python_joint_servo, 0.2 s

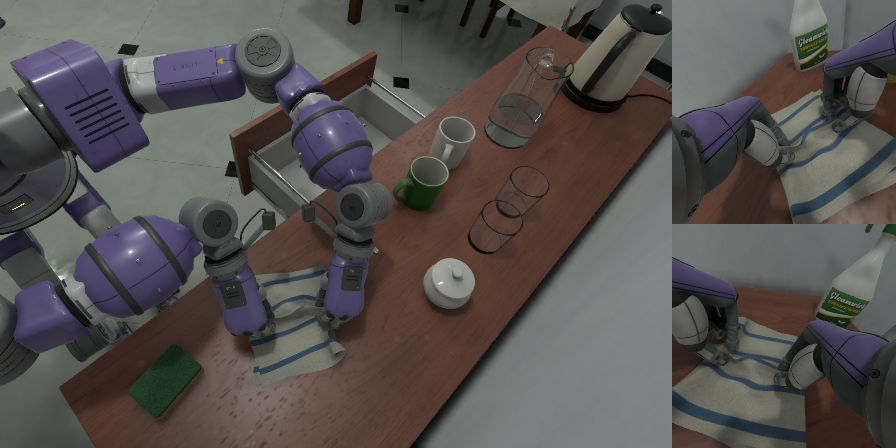R joints 127 -16 -93 74 -127 97 -51, 535 208 855, 16 23 -96, 82 -57 0, 0, tips 16 36 124, 17 53 124, 7 45 63, -10 42 56. L joints -32 121 53 79 140 -51 -35, 582 286 856, -17 -22 -96, -78 62 0, 0, tips 16 -35 124, 16 -54 126, 6 -44 72, -10 -40 64. Torso joints 279. Camera 728 101 1545, -32 41 -85, 70 71 8
right.servo_j([2.209, -0.287, -1.624, 1.291, -2.218, 1.695, -0.889])
right.gripper.move(0.000)
right.move_thumb(0.016, 0.036, 0.124)
right.move_index(0.017, 0.053, 0.124)
right.move_middle(0.007, 0.045, 0.063)
right.move_ring(-0.010, 0.042, 0.056)
left.servo_j([-0.553, 2.110, 0.931, 1.382, 2.446, -0.885, -0.615])
left.gripper.move(0.000)
left.move_thumb(0.016, -0.035, 0.124)
left.move_index(0.016, -0.054, 0.126)
left.move_middle(0.006, -0.044, 0.072)
left.move_ring(-0.010, -0.040, 0.064)
torso.move(0.279)

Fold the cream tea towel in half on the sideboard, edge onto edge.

right.servo_j([2.204, -0.289, -1.629, 1.286, -2.218, 1.693, -0.890])
right.move_thumb(0.016, 0.046, 0.121)
right.move_index(0.018, 0.044, 0.121)
left.servo_j([-0.562, 2.111, 0.931, 1.377, 2.448, -0.884, -0.621])
left.move_thumb(0.016, -0.046, 0.121)
left.move_index(0.019, -0.041, 0.121)
left.move_middle(0.006, -0.044, 0.069)
left.move_ring(-0.010, -0.040, 0.061)
